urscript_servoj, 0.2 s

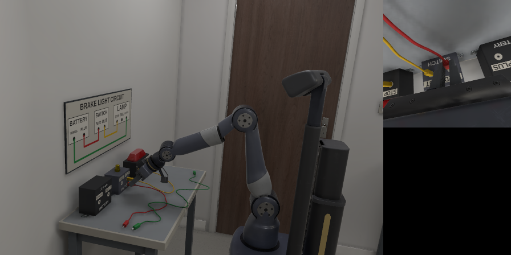R joints -7 23 91 -12 24 16, 620 50 906, 68 0 -73, 0 100 0, 12. Torso joints 332. Base. Camera 100 1249 1461, 22 -95 -22, -97 -24 7
servoj([-0.1201, 0.4053, 1.5830, -0.2015, 0.4173, 0.2738])
rq_move(228)
set_torso([0.332])
set_base([0.000, 0.000, 0.0000])

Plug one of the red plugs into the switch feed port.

servoj([-0.1203, 0.4048, 1.5833, -0.2022, 0.4177, 0.2747])
rq_move(255)
